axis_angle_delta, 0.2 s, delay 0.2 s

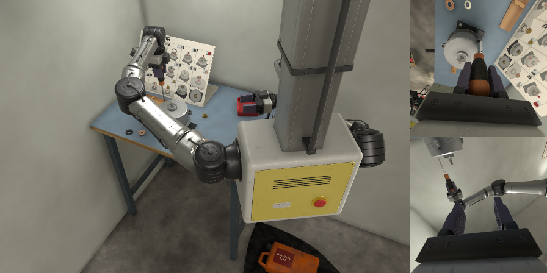R 452 60 1008, -2 100 0, -100 -2 0, 56. L 634 396 1070, 0 0 -100, 94 -35 0, 29. Base. Camera -666 279 1922, 72 -3 -69, -9 -100 -4

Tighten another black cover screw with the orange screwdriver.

right position: 0.0 0.0 0.0; rotation: -0.39 -0.82 0.42 0.1
left position: 0.2 0.1 0.1; rotation: 0.00 0.00 1.00 56.4; gripper: 2.3
base: 0.0 0.0 0.0
